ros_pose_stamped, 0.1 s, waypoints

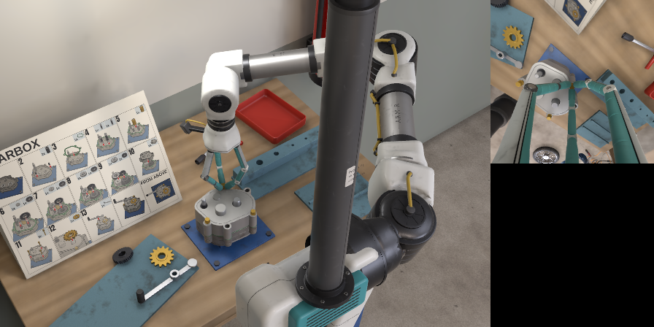R 500 -129 121, 0 -1 -100, 23 -97 1, 5, tips 0 -9 199, 7 5 200, -9 4 200. Base. Camera -408 406 1342, 56 -37 -74, -54 -84 1
pose: {position: {x: 0.5003, y: -0.1291, z: 0.1207}, orientation: {x: 0.993, y: 0.116, z: 0.000, w: 0.003}}
gripper: {position: 0.0055}
thumb: {thumb_x: 0.0000, thumb_y: -0.0094, thumb_z: 0.1991}
index: {index_x: 0.0071, index_y: 0.0046, index_z: 0.2000}
middle: {middle_x: -0.0086, middle_y: 0.0041, middle_z: 0.1996}
base: {forward: 0.0000, left: 0.0000, turn_left: 0.000}

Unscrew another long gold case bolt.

pose: {position: {x: 0.4997, y: -0.1278, z: 0.1201}, orientation: {x: 0.829, y: 0.560, z: 0.001, w: 0.002}}
gripper: {position: 0.0003}
thumb: {thumb_x: 0.0000, thumb_y: -0.0013, thumb_z: 0.1970}
index: {index_x: -0.0007, index_y: -0.0036, index_z: 0.1965}
middle: {middle_x: 0.0009, middle_y: -0.0010, middle_z: 0.1957}
base: {forward: 0.0000, left: -0.0004, turn_left: 0.000}
